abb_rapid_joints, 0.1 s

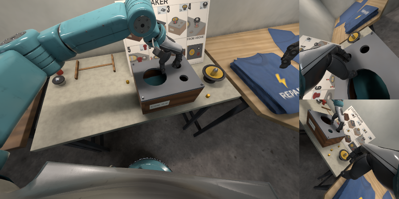R joints 119 91 -76 116 109 -78 -10, 441 -371 223, 0 0 -100, 78 63 0, 42, tips 15 18 124, 21 75 125, 4 75 125. L joints 97 19 -75 97 72 -68 24, 535 -47 115, -5 -3 -100, -58 81 1, 36, tips 15 -21 124, 20 -71 125, 4 -73 125. Torso joints 169. Base. Camera 198 6 424, 51 4 -86, 8 -100 0
T_ROB_R: MoveAbsJ [118.7,90.8,-76.3,116.2,109.4,-77.7,-10.4], vmax, fine, tool0;
T_ROB_R: g_MoveTo 42.3;
T_ROB_R: Set_thumb [14.8,18.0,124.5];
T_ROB_R: Set_index [21.1,75.3,125.4];
T_ROB_R: Set_middle [4.1,75.4,125.2];
T_ROB_L: MoveAbsJ [97.1,18.5,-75.4,97.0,72.1,-67.9,24.5], vmax, fine, tool0;
T_ROB_L: g_MoveTo 35.9;
T_ROB_L: Set_thumb [15.1,-21.0,124.3];
T_ROB_L: Set_index [20.3,-71.2,125.0];
T_ROB_L: Set_middle [4.0,-72.6,125.0];
Set_torso [169.1];
Set_base [0.0,0.0,0.0];

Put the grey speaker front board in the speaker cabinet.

T_ROB_R: MoveAbsJ [118.2,90.1,-76.7,115.9,108.9,-76.9,-10.4], vmax, fine, tool0;
T_ROB_R: g_MoveTo 42.5;
T_ROB_R: Set_thumb [14.9,18.1,124.5];
T_ROB_R: Set_index [21.1,75.3,125.5];
T_ROB_R: Set_middle [4.1,75.4,125.1];
T_ROB_L: MoveAbsJ [97.0,18.4,-75.6,96.7,72.2,-67.9,24.3], vmax, fine, tool0;
T_ROB_L: g_MoveTo 20.9;
T_ROB_L: Set_thumb [16.0,-44.6,117.8];
T_ROB_L: Set_index [20.3,-57.1,121.5];
T_ROB_L: Set_middle [4.0,-64.1,122.5];
